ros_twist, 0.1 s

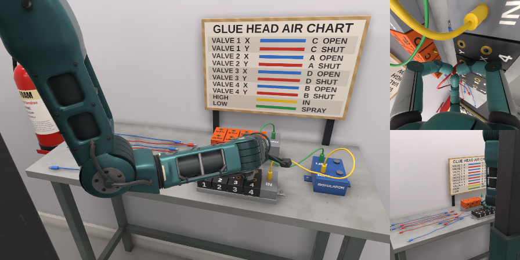R 442 -191 65, 53 36 -77, -80 52 -31, 10, tips 0 -13 136, 11 6 135, -13 7 136. Base. Camera -189 -326 534, 80 35 -48, 37 -93 -5

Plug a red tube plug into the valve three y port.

twist: {linear: {x: 0.005, y: -0.002, z: -0.004}, angular: {x: 0.00, y: 0.00, z: 0.00}}
gripper: {position: 0.000}
thumb: {thumb_x: 0.000, thumb_y: 0.000, thumb_z: 0.000}
index: {index_x: 0.000, index_y: 0.000, index_z: 0.000}
middle: {middle_x: 0.001, middle_y: 0.000, middle_z: 0.009}
cmd_vel: {linear: {x: 0.000, y: 0.000}, angular: {z: 0.00}}
